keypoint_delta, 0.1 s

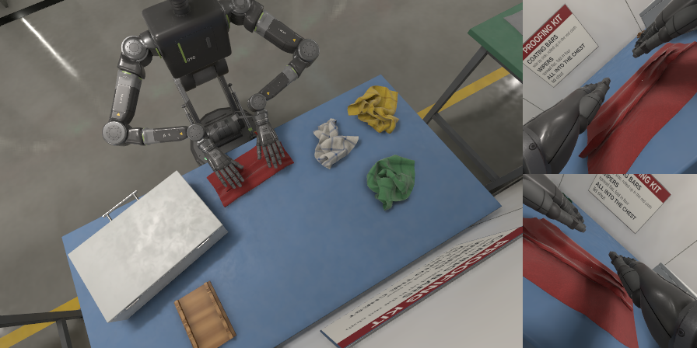R -204 1150 481, 23 93 -29, 59 -37 -72, 29, tips 56 104 75, 26 142 99, 5 153 102, -17 145 98, -40 122 85. L -48 1152 566, 11 93 -35, -28 37 89, 28, tips 55 -104 74, 26 -140 101, 4 -153 102, -17 -145 98, -40 -123 85. Base. Camera 2019, -6 92 38, 100 6 0

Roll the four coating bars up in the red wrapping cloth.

R493540509511498495518489493t501500500i500503497m500500500r500500500l500500500 L493540513498498488495489481t500500500i501497497m500500500r500500500 B500500500
